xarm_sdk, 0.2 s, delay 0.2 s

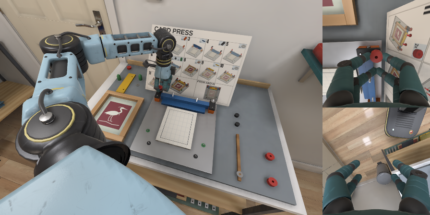R 336 -324 153, 0 0 -100, -13 99 0, 70, tips 19 -43 131, 19 43 131, -19 43 131, -19 -43 131. L 456 416 76, 0 0 -100, 89 46 0, 18, tips 18 17 130, 19 -17 131, -19 -4 126, -19 6 127. Base. Head 47 50. Camera 105 57 535, 44 47 -77, 73 -68 0
right.set_servo_cartesian([335.9, -323.8, 152.7, 179.8, -0.2, -172.7])
right.set_gripper_position(534)
right.move_thumb(18.6, -43.0, 131.3)
right.move_index(18.6, 43.3, 131.0)
right.move_middle(-18.6, 43.3, 131.0)
right.move_ring(-18.6, -43.3, 131.0)
left.set_servo_cartesian([456.1, 416.4, 76.1, 180.0, 0.1, 117.5])
left.set_gripper_position(140)
left.move_thumb(18.4, 17.4, 130.3)
left.move_index(18.6, -17.2, 130.6)
left.move_middle(-18.6, -4.3, 126.5)
left.move_ring(-18.6, 5.8, 126.5)
base.move(0.0, 0.0, 0.0)
head.move(46.9, 49.9)

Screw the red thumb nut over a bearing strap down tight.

right.set_servo_cartesian([335.7, -323.9, 152.8, 179.7, -0.2, -172.7])
right.set_gripper_position(532)
right.move_thumb(18.6, -43.2, 131.3)
right.move_index(18.6, 42.9, 130.7)
right.move_middle(-18.6, 42.9, 130.7)
right.move_ring(-18.6, -42.8, 130.7)
left.set_servo_cartesian([436.7, 417.3, 76.4, 180.0, 0.1, 54.6])
left.set_gripper_position(26)
left.move_thumb(18.4, -4.5, 119.6)
left.move_index(18.6, 17.5, 111.5)
left.move_middle(-18.6, 15.8, 112.8)
left.move_ring(-18.6, -14.9, 112.9)
